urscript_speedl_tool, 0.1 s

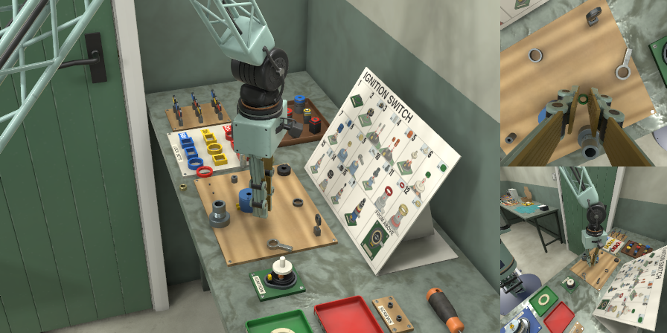R 13 884 1185, 1 100 0, -34 0 -94, 17. Base. Camera 938, -1 55 83, 100 2 0

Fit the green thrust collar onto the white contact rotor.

speedl(in_tool([0.119, 0.186, -0.091, 0.00, -0.07, -0.07]), a=5)
rq_move(233)
set_base([0.000, 0.000, 0.00])
